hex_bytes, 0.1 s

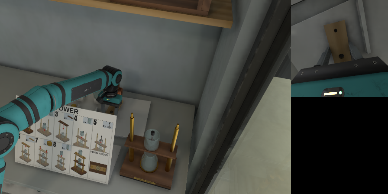R -141 883 781, -6 97 -22, -96 0 27, 57. Camera 1691, 4 69 72, 100 -5 0

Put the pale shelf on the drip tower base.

8108037BC8008008008F0
